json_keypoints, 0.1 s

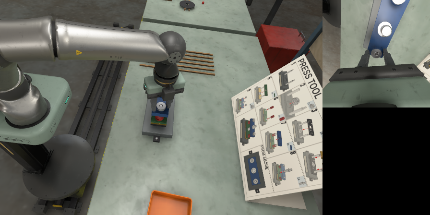R 570 -37 129, 0 0 -100, 91 40 0, 40. Base. Camera 558 -449 649, 2 61 -79, 99 9 9
{"arm": {"points": [570.2, -36.9, 249.3, 542.3, -48.9, 129.4, 597.2, -24.7, 129.2]}, "base": [0.0, 0.0, 0.000]}

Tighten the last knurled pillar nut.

{"arm": {"points": [570.3, -36.7, 248.7, 551.8, -60.9, 128.8, 587.8, -13.0, 128.6]}, "base": [0.0, 0.2, 0.000]}
